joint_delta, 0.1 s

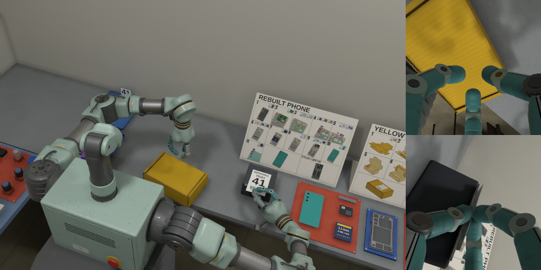R joints 8 67 -35 84 -14 54 46, 484 -358 878, 63 77 -6, 10 0 99, 2, tips 0 -10 146, 7 4 146, -7 5 146. L joints 85 6 -80 86 -138 122 24, 494 -38 961, 0 0 -100, 98 -21 0, 21, tips 0 19 147, 16 -9 147, -16 -9 146. Torso joints 360. Base. Camera -528 -425 2151, 68 20 -71, 34 -94 6

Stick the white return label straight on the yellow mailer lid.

R501499500500500499501504t500497501i503502500m502498501 L500500500500500500500501t500500500i500499500m500500500 B500500500
